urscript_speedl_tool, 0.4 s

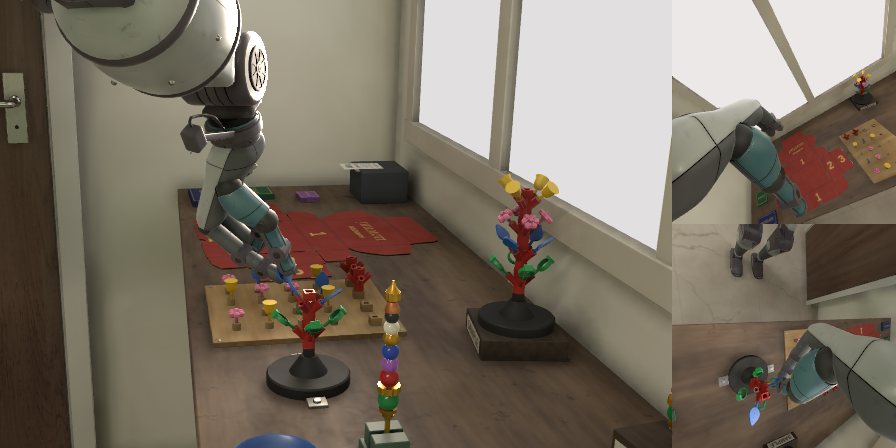R -62 330 972, 65 76 -2, -63 55 55, 0, tips 22 49 152, 25 67 154, 9 56 78. L -212 -74 1423, 0 100 0, -97 0 -24, 119, tips 22 14 152, 30 -130 154, 6 -130 154. Camera 463, 1 27 96, 100 -2 0

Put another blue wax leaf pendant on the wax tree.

speedl(in_tool([0.006, 0.001, 0.017, 0.00, 0.00, 0.00]), a=5) # right
rq_move(255) # right
set_thumb([0.000, 0.000, 0.000]) # right
set_index([0.000, 0.000, 0.000]) # right
set_middle([0.000, 0.000, 0.000]) # right
speedl(in_tool([0.000, 0.000, 0.000, 0.00, 0.00, 0.00]), a=5) # left
rq_move(0) # left
set_thumb([0.000, 0.000, 0.000]) # left
set_index([0.000, 0.000, 0.000]) # left
set_middle([0.000, 0.000, 0.000]) # left
